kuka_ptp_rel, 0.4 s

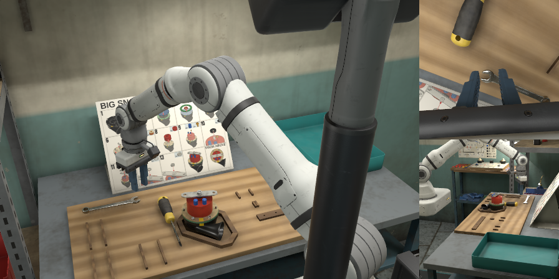R joints -24 49 76 0 55 -6, 652 264 963, -1 0 -100, -50 87 1, 27. Torso joints 565. Base. Camera -400 420 1704, 82 -29 -50, -34 -94 -1

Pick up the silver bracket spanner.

PTP_REL {A1 -1.16, A2 5.57, A3 -9.31, A4 -0.16, A5 3.68, A6 -30.59}
